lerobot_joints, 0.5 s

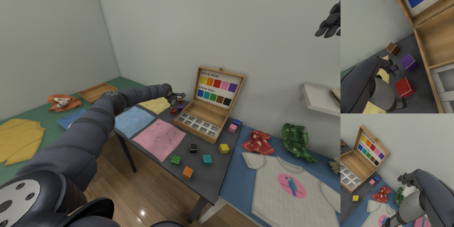R joints 144 31 -94 82 -76 97 -129, 489 -140 1350, 0 0 -100, 100 0 0, 96, tips 15 -12 123, 21 106 124, 4 106 125, -13 107 122, -28 104 102. L joints 85 32 -101 51 75 -44 34, 756 304 858, 0 0 -100, -100 -10 0, 53, tips 15 -13 125, 24 -81 126, 6 -81 125, -10 -40 66, -22 -39 60. Torso joints 650. Base. Head 25 40. Camera 127 36 1371, 69 32 -64, 42 -91 0
{"right_j1.pos": 144.2, "right_j2.pos": 31.5, "right_j3.pos": -94.4, "right_j4.pos": 81.9, "right_j5.pos": -76.1, "right_j6.pos": 96.7, "right_j7.pos": -129.3, "right_grip.pos": 100, "right_thumb_x.pos": 14.9, "right_thumb_y.pos": -12.0, "right_thumb_z.pos": 123.1, "right_index_x.pos": 21.1, "right_index_y.pos": 105.6, "right_index_z.pos": 124.2, "right_middle_x.pos": 3.9, "right_middle_y.pos": 106.3, "right_middle_z.pos": 125.3, "right_ring_x.pos": -12.6, "right_ring_y.pos": 106.7, "right_ring_z.pos": 121.6, "right_little_x.pos": -28.2, "right_little_y.pos": 104.3, "right_little_z.pos": 102.2, "left_j1.pos": 85.1, "left_j2.pos": 32.4, "left_j3.pos": -100.9, "left_j4.pos": 51.1, "left_j5.pos": 74.8, "left_j6.pos": -44.4, "left_j7.pos": 34.5, "left_grip.pos": 55, "left_thumb_x.pos": 15.3, "left_thumb_y.pos": -13.0, "left_thumb_z.pos": 124.7, "left_index_x.pos": 23.6, "left_index_y.pos": -81.1, "left_index_z.pos": 125.7, "left_middle_x.pos": 6.3, "left_middle_y.pos": -81.0, "left_middle_z.pos": 125.1, "left_ring_x.pos": -9.6, "left_ring_y.pos": -40.1, "left_ring_z.pos": 66.3, "left_little_x.pos": -21.6, "left_little_y.pos": -39.3, "left_little_z.pos": 59.6, "t1.pos": 650.0, "forward.pos": 0.0, "left.pos": 0.0, "turn_left.pos": 0.0, "pan.pos": 25.0, "tilt.pos": 40.0}

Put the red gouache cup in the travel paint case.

{"right_j1.pos": 144.2, "right_j2.pos": 31.5, "right_j3.pos": -94.4, "right_j4.pos": 81.9, "right_j5.pos": -76.1, "right_j6.pos": 96.7, "right_j7.pos": -129.3, "right_grip.pos": 100, "right_thumb_x.pos": 14.9, "right_thumb_y.pos": -12.0, "right_thumb_z.pos": 123.1, "right_index_x.pos": 21.1, "right_index_y.pos": 105.6, "right_index_z.pos": 124.3, "right_middle_x.pos": 3.9, "right_middle_y.pos": 106.3, "right_middle_z.pos": 125.3, "right_ring_x.pos": -12.6, "right_ring_y.pos": 106.7, "right_ring_z.pos": 121.6, "right_little_x.pos": -28.2, "right_little_y.pos": 104.3, "right_little_z.pos": 102.2, "left_j1.pos": 83.1, "left_j2.pos": 31.6, "left_j3.pos": -100.6, "left_j4.pos": 49.5, "left_j5.pos": 74.2, "left_j6.pos": -42.8, "left_j7.pos": 34.3, "left_grip.pos": 55, "left_thumb_x.pos": 15.3, "left_thumb_y.pos": -13.0, "left_thumb_z.pos": 123.6, "left_index_x.pos": 23.7, "left_index_y.pos": -81.3, "left_index_z.pos": 125.6, "left_middle_x.pos": 6.3, "left_middle_y.pos": -80.8, "left_middle_z.pos": 125.0, "left_ring_x.pos": -9.6, "left_ring_y.pos": -40.2, "left_ring_z.pos": 66.4, "left_little_x.pos": -21.4, "left_little_y.pos": -39.3, "left_little_z.pos": 58.9, "t1.pos": 650.0, "forward.pos": 0.0, "left.pos": 0.0, "turn_left.pos": 0.0, "pan.pos": 25.0, "tilt.pos": 40.0}
